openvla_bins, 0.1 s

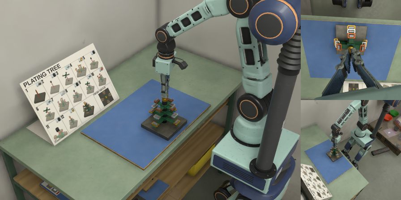R 61 -31 1605, 0 79 61, -34 58 -74, 5. Base. Camera 1156, 0 -79 -61

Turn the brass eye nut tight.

128 128 128 128 128 128 70 128 128 128
